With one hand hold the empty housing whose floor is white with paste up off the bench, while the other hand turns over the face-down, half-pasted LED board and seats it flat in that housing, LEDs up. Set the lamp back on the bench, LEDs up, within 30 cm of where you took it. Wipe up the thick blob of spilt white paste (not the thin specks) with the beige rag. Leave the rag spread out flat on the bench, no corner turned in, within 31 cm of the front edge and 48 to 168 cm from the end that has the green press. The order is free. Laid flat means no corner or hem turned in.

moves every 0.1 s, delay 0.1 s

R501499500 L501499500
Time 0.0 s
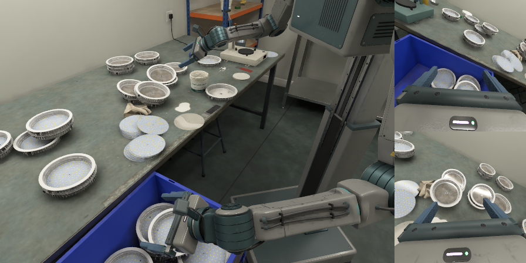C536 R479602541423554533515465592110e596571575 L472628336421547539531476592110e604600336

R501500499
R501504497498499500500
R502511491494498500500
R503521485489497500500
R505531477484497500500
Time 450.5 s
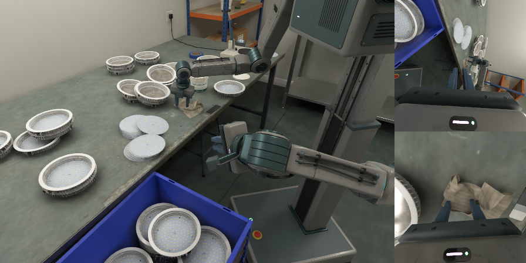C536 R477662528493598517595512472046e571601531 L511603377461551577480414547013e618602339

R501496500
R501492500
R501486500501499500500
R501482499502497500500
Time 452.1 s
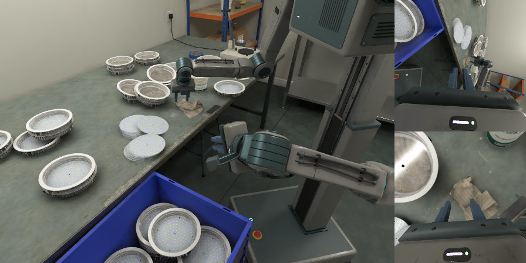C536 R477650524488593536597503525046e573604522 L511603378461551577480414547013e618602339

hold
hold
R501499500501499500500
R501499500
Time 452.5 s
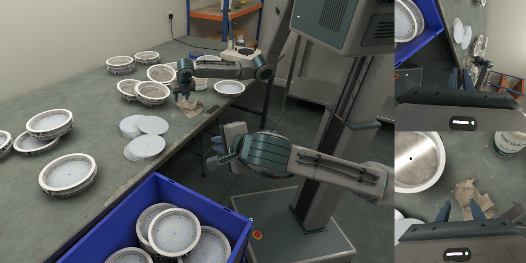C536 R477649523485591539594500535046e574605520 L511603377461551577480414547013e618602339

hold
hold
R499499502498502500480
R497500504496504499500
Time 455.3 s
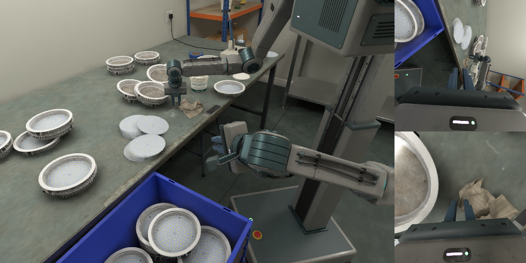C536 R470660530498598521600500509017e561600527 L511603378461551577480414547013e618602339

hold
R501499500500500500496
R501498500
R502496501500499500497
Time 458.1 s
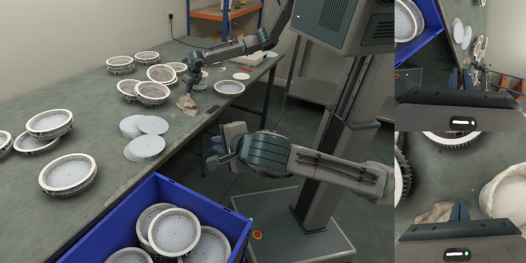C536 R484659564476594524569500572002e585584562 L511603378461551577480414547013e618602339

R500503499503509503500
R500503499503509503500
R500502499
hold
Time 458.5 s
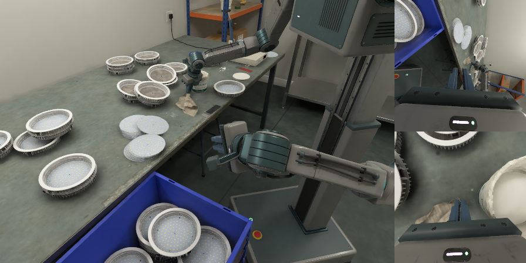C536 R484659564476593527574500567013e585586560 L511602378461551577480414547013e618602339

hold
R500496499
R500492498
R501485496
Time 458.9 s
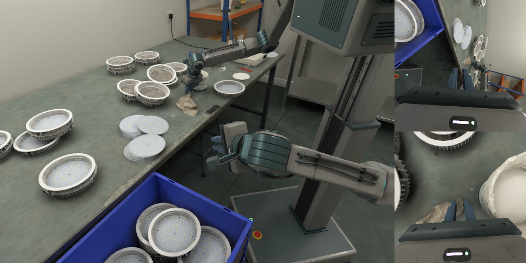C536 R484660564476593529575499566018e585587559 L511603378461551577480414547013e618602339

R502479493
R505476486501499501500
R509476477502498502500
R514480466503498503500
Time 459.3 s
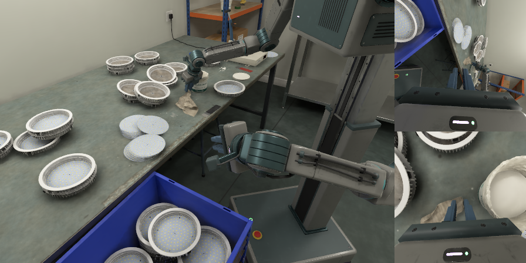C536 R484655562475593529575500566018e585585561 L511603378461551577480414547013e618602339

R517484457504497504500
R519486451504497504500
R519487450505496504500
R519488451505496504500
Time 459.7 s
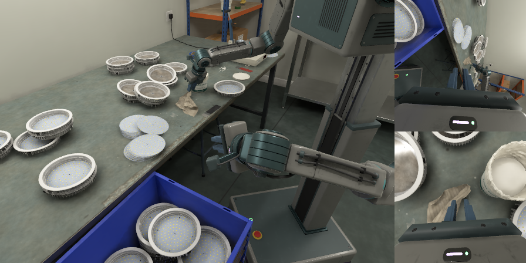C536 R489649550471590531573500568018e592588557 L511603378461551577480414547013e618602339

R518490455504496504500
R514491464503497503500
R511493474502498502500
R507496485
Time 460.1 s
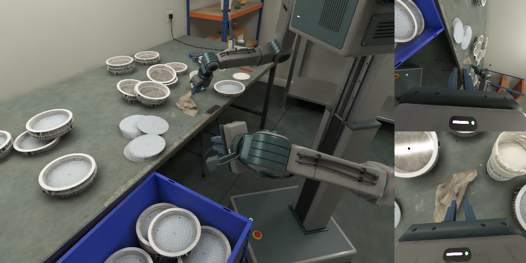C536 R495646535466588534570500571018e599595545 L511603377461551577480414547013e618602339

hold
hold
hold
hold
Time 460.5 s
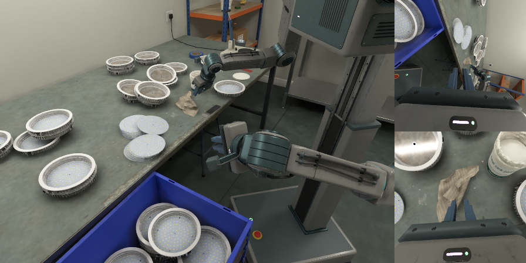C536 R496645532465587534570500572018e602597541 L511603377461551577480414547013e618602339

R496502499501499501482
R491506498502498502500
R483512497503496504500
R478517497504494505500
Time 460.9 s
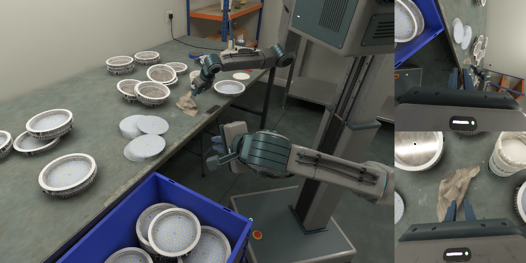C536 R495646531464586535569500572018e601598540 L511602378461551577480414547013e618602339

R477521496504494505500
R480522497504494504500
R487522498
R494521499
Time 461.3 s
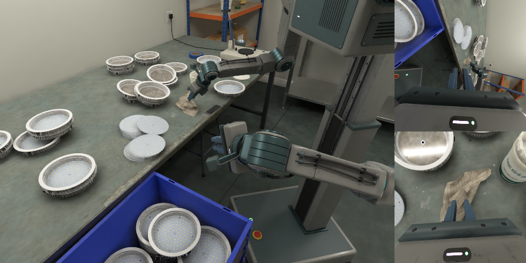C536 R488653530458583536565500576018e599601533 L511603377461551577480414547013e618602339

R499517500
R502513500
R505508502500500501500
R509504503
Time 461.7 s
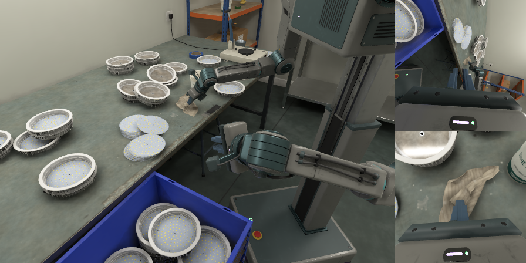C536 R486659530456582536563500577000e598602530 L511603377461551577480414547013e618602339

R513501505
R515500506
R517499507
R518500508
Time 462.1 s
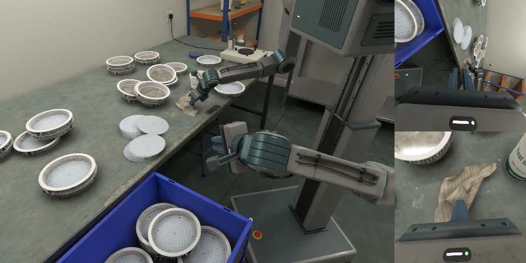C536 R489660531456582536563500577000e601602532 L511603377461551577480414547013e618602339

R517500508
R517501508
R516502508
R516503508
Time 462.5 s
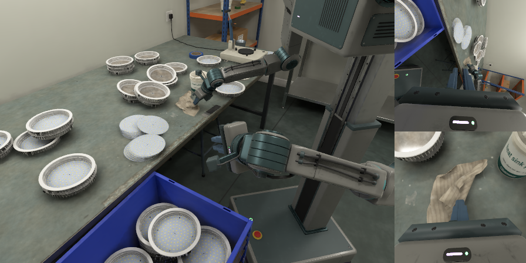C536 R495660534456582536563500577000e606599535 L511603377461551577480414547013e618602339

R513502506
R510501504
R506500503
hold
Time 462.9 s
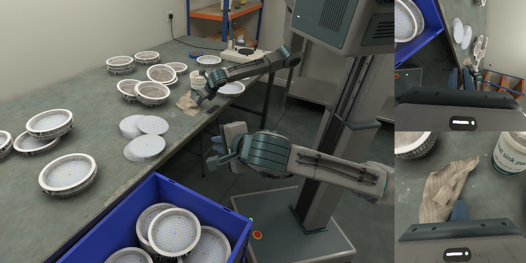C536 R499662536456582536563500577000e609597538 L511603378461551577480414547013e618602339

hold
hold
R501494500500500500524
R501489500
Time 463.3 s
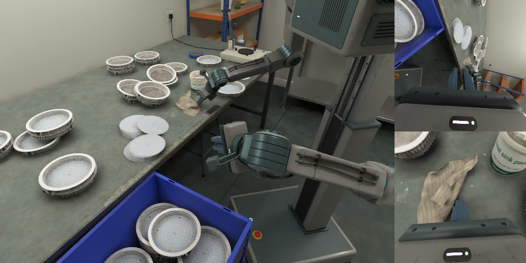C536 R499662537456582536563500577000e610597539 L511603377461551577480414547013e618602339

R501481499499501501500
R500476499498503502500
R499477498496507504500
R498482497494511507500
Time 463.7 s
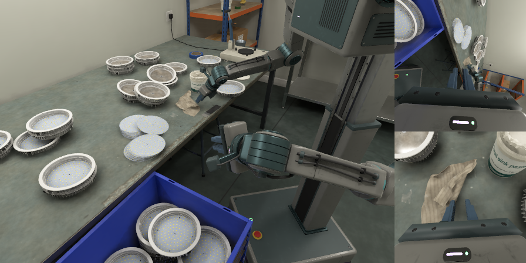C536 R499656536455582536565502576024e610595542 L511603378461551577480414547013e618602339

R498489496491515509500
R498494495490517511500
R497496495489518512500
R497497495489519512500
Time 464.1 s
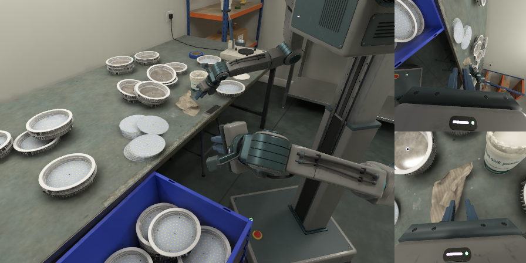C536 R499653535454581535574513567024e610595542 L511603377461551577480414547013e618602339

R497497495488519512500
R497498494488519512500
R497498494488519513500
R497498495489519512500
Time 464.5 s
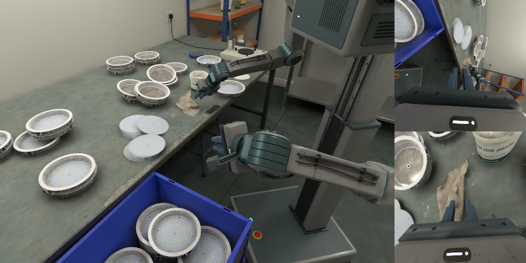C536 R497652534451580535583531547024e611596540 L511603377461551577480414547013e618602339

R497497495489519512500
R497497495489519512500
R497497495488519512500
R498498495488519512500
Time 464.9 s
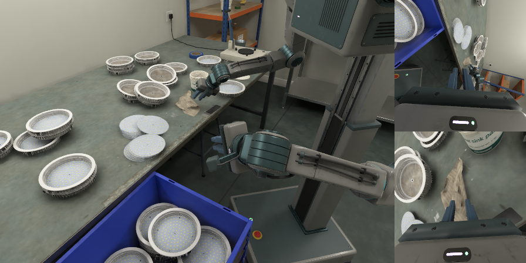C536 R496652532448577536585546524024e611597537 L511603377461551577480414547013e618602339

R498498496488519512500
R498498496489519512500
R497498495489519512500
R497497495489519512500
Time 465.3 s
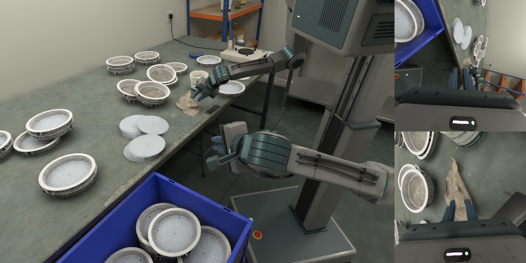C536 R495652530446575537581559499024e612598534 L511603377461551577480414547013e618602339

R497497495489519513500
R498498496489518512500
R498500496489517512500
R498502496490515510500
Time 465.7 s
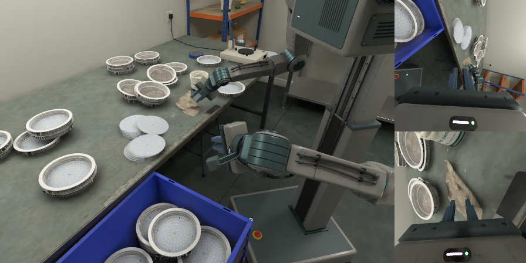C536 R494651529444573540570567476024e612600530 L511603377461551577480414547013e618602339

R498506498493512508500
R499511498495508505500
R499514500
R500516500
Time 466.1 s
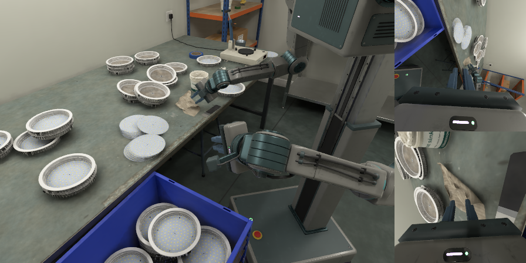C536 R493653528443571541558570460024e612601527 L511603377461551577480414547013e618602339

R500514501
R501511501
hold
R501502500
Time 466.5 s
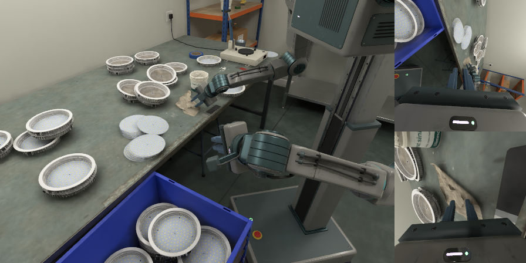C536 R493658528443571541557571458024e611602526 L511603377461551577480414547013e618602339

hold
hold
hold
R499499501
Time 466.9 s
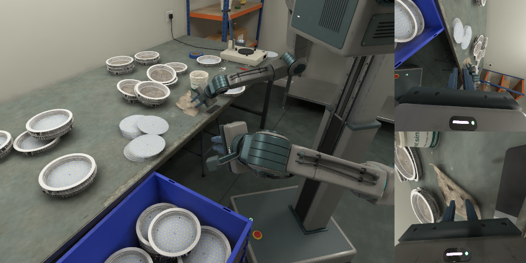C536 R493659528443571541557570458024e611602525 L511603377461551577480414547013e618602339

R497500502
R494500505
R492500506
R491500506
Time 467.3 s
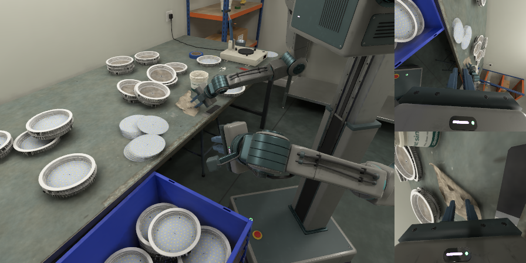C536 R492659528443571541557570458024e610602526 L511603377461551577480414547013e618602339

R493500505
hold
R499499502
hold
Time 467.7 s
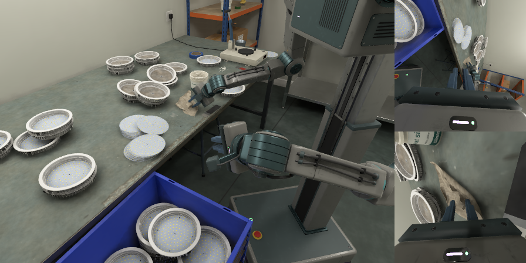C536 R489659530443571541557570458024e608602527 L511603377461551577480414547013e618602339

hold
R500497500
R500495500
R500491500
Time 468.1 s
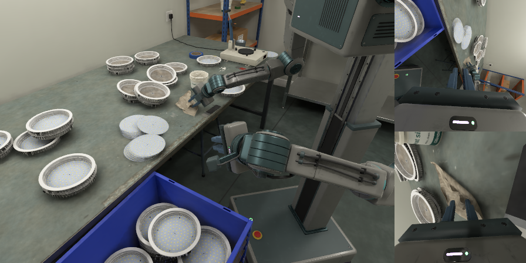C536 R489659530443571541557570458024e608602527 L511603377461551577480414547013e618602339

R501489500
R501489500
R501491501
hold
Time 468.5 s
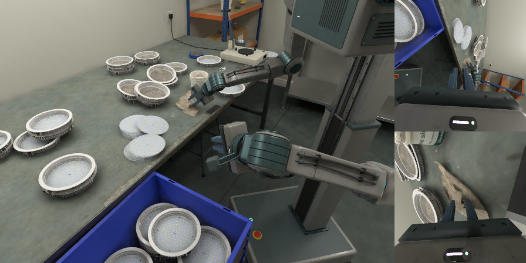C536 R489656530443571541557570458024e608602528 L511603377461551577480414547013e618602339

hold
R500498500
hold
hold
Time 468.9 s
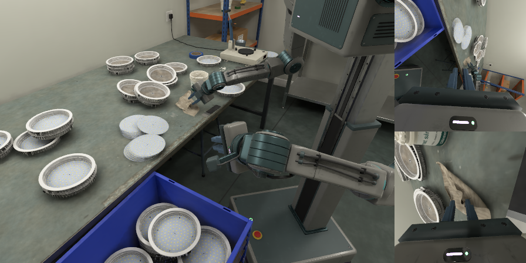C536 R489655530443571541557570458024e608602529 L511603377461551577480414547013e618602339

R501499500
hold
R503501499
R504502498
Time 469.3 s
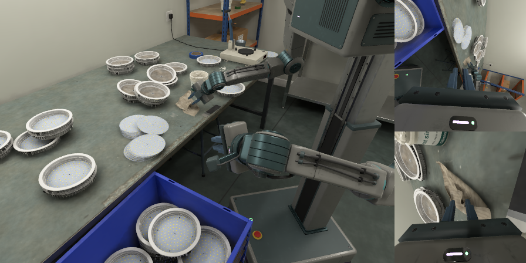C536 R489655530443571541557570458024e608602528 L511603377461551577480414547013e618602339

R505503497
R504503497
R503502498
hold
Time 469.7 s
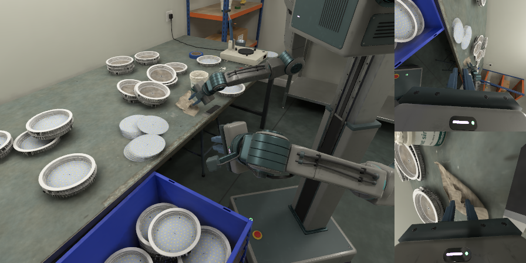C536 R490656530443571541557570458024e609602527 L511603377461551577480414547013e618602339

hold
hold
R503502499
R504504498
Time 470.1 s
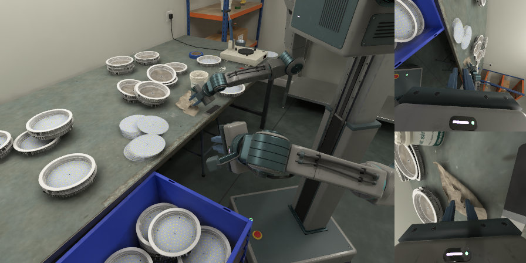C536 R490657529443571541557570458024e609602527 L511603377461551577480414547013e618602339

R502506500
R499506502
R495505505
R493503506
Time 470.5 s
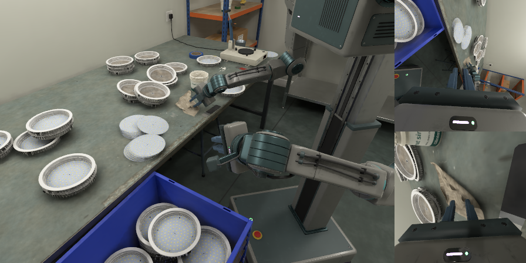C536 R491658529443571541557570458024e609602526 L511603377461551577480414547013e618602339

R494501505
hold
hold
hold
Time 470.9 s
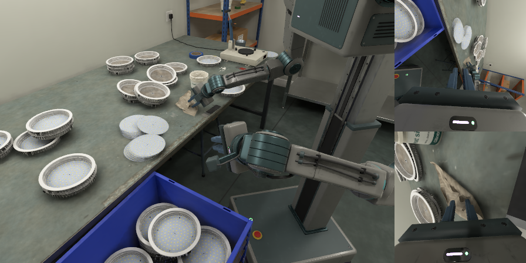C536 R489660531443571541557570458024e607602527 L511603377461551577480414547013e618602339

hold
R501498500
R501496500
R502493499
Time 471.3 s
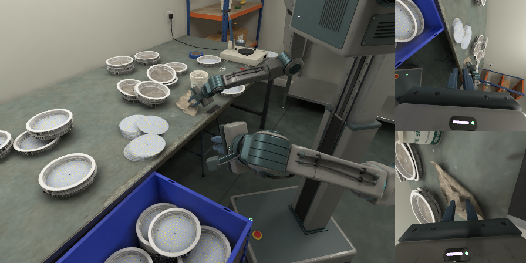C536 R489659531443571541557570458024e607602527 L511603377461551577480414547013e618602339

R503490498
R506488496
R509486495
R513485494
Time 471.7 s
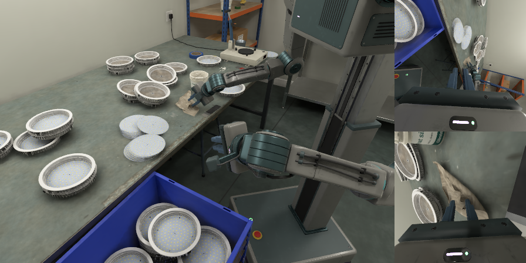C536 R489657530443571541557570458024e608602528 L511603377461551577480414547013e618602339

R515484493
R517485493
R517486493
R515489494
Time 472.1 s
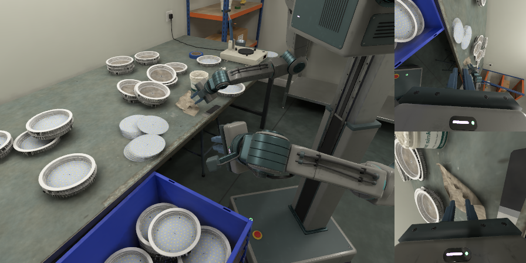C536 R493653528443571541557570458024e612601528 L511603377461551577480414547013e618602339

R511491496
hold
hold
hold
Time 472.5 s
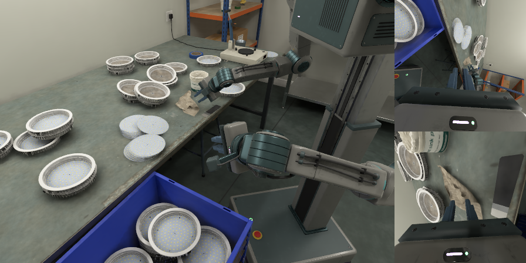C536 R497650526443571541557570458024e616600527 L511603377461551577480414547013e618602339

hold
R500499500500498500494
R500499501501494499500
R499499503501489497500
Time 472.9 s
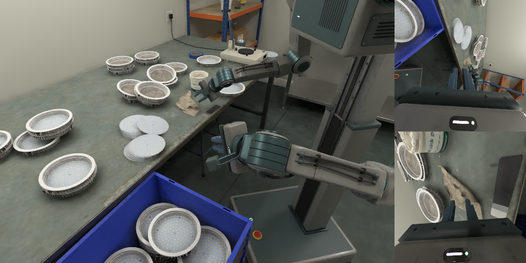C536 R497650526443571541558570459024e616600528 L511603377461551577480414547013e618602339

R498500504501484496500
R497500505501480495500
R497501505501477495500
R497501505501476495500
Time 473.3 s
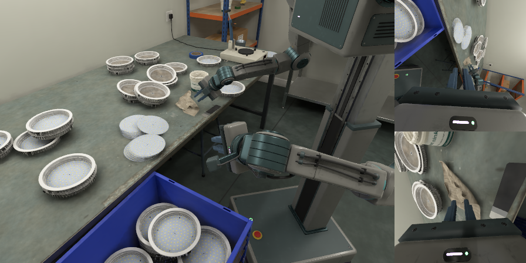C536 R497650527440573533566569468018e616597534 L511603377461551577480414547013e618602339

R497501505501475494500
R498501505501476494500
R498500506501476494500
R498500506501476494500
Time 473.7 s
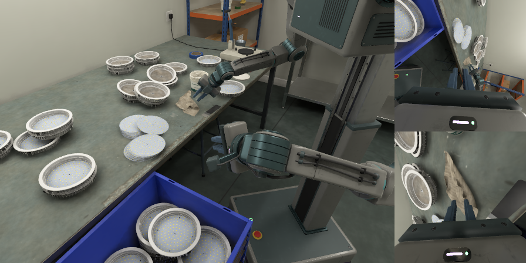C536 R495651529438576518576564489018e614591547 L511603377461551577480414547013e618602339

R498500506501475494500
R499501505501475495500
R499501505501476495500
R499502504501478495500
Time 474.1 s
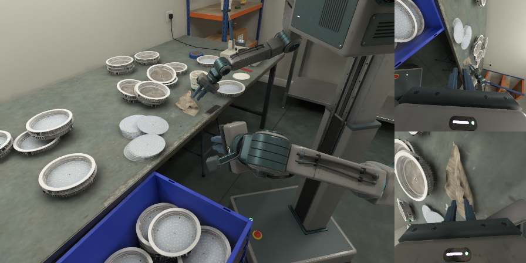C536 R494651531440580503580559511018e610584558 L511603378461551577480414547013e618602339

R497504504501482496500
R495507502501487497500
R494510500500492498500
R492511499500496499500
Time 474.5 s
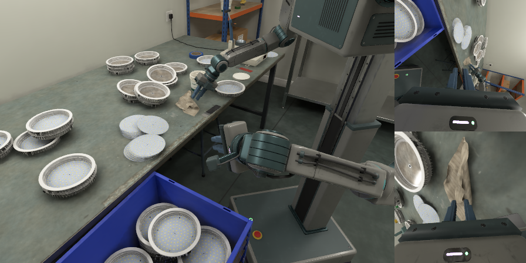C536 R494653532445583491578555528018e606580564 L511603378461551577480414547013e618602339

R492512498
R492513498
R492512498
R494510498
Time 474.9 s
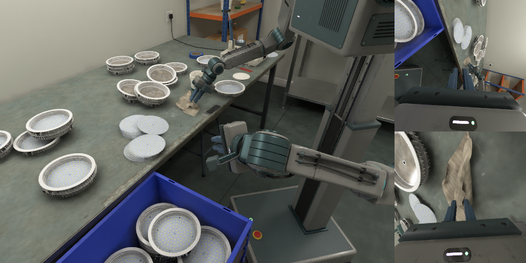C536 R490658531446583489578554531018e603585559 L511603378461551577480414547013e618602339

R496507499
R498503499
hold
hold
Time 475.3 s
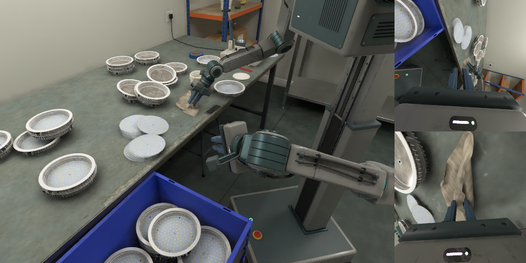C536 R489660531446584489578554531018e603587557 L511603378461551577480414547013e618602339

hold
hold
hold
hold
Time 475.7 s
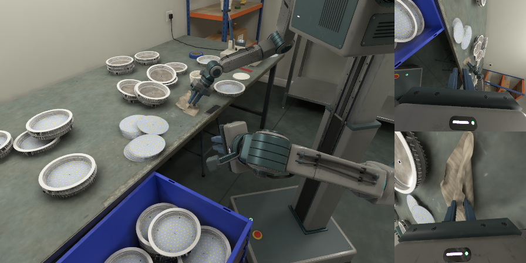C536 R489660531446584489578554531018e603587557 L511603378461551577480414547013e618602339

hold
R500499499500500500496
R500500499
hold
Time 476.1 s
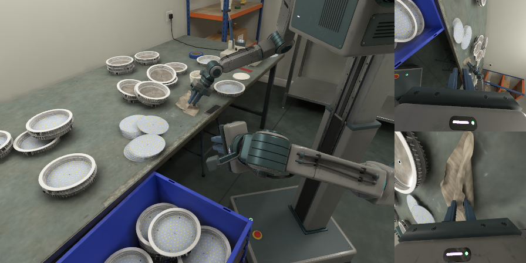C536 R489660531446584489578554531018e602587557 L511603378461551577480414547013e618602339

R500500500
R500499500500500500496
hold
R501499500500500500497
